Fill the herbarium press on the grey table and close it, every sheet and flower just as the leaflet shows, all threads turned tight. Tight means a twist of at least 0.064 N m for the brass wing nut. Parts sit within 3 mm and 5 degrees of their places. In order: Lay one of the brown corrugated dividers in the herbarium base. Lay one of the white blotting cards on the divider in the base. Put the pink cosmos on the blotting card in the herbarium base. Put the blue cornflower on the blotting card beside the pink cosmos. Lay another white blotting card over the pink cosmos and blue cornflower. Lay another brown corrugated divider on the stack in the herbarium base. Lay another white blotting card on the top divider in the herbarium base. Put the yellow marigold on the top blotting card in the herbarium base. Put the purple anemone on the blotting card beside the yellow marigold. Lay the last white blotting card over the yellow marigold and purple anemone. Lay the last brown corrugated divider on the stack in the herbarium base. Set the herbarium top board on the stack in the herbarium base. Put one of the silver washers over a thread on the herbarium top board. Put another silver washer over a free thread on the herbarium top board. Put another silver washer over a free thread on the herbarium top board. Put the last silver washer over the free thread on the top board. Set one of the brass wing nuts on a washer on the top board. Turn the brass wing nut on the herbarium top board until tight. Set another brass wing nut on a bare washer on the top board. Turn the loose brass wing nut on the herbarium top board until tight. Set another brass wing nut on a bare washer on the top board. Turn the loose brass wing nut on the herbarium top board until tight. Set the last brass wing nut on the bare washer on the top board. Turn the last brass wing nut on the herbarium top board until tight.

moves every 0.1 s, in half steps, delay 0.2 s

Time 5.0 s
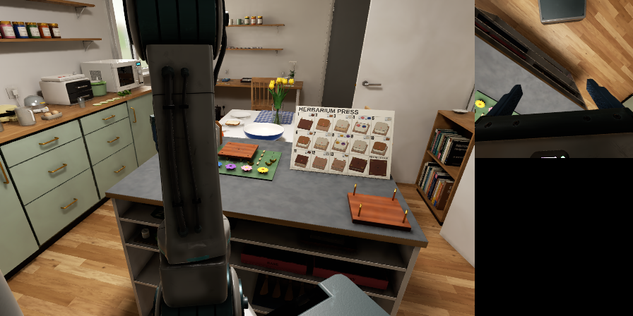C525 R458569419500600500413500450110e479496337

B558504565
B563505569
B567505572
B571506575
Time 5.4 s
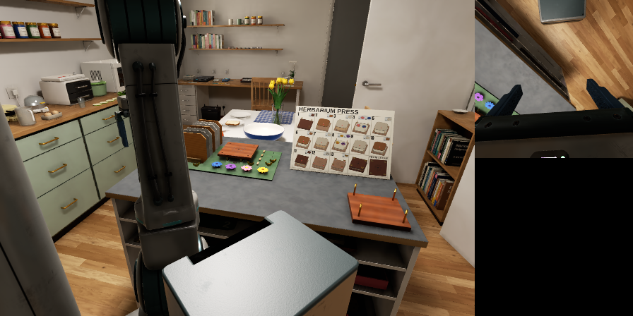C525 R427569430500600500422500437110e461496353

B573506577
B575507578
B576507577
R499500498 B576506575
